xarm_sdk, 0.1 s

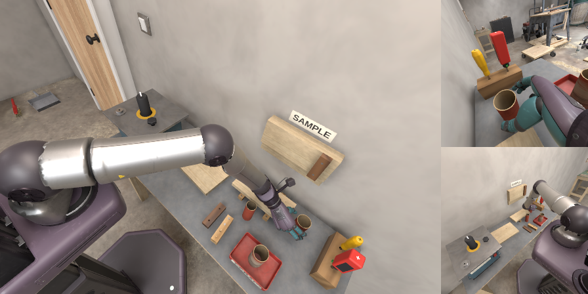R 536 -509 97, 50 -53 -68, -73 -69 0, 75, tips 15 2 125, 24 91 126, 6 91 126, -10 40 66, -21 39 59. Base. Camera 96 -393 876, 54 35 -76, 61 -79 7
arm.set_servo_cartesian([536.5, -508.7, 97.3, 179.7, -47.1, -46.5])
arm.set_gripper_position(660)
arm.move_thumb(15.1, 1.6, 124.8)
arm.move_index(23.9, 91.2, 125.9)
arm.move_middle(6.4, 91.1, 125.6)
arm.move_ring(-10.0, 40.4, 65.8)
arm.move_little(-21.5, 38.7, 59.4)
base.move(0.0, 0.0, 0.0)

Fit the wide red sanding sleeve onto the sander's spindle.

arm.set_servo_cartesian([545.5, -518.7, 84.3, 179.8, -47.2, -46.5])
arm.set_gripper_position(615)
arm.move_thumb(15.1, 4.5, 124.8)
arm.move_index(23.9, 88.6, 125.9)
arm.move_middle(6.4, 87.3, 125.6)
arm.move_ring(-10.0, 40.5, 65.6)
arm.move_little(-21.2, 38.6, 59.5)
base.move(0.0, -0.1, 0.0)
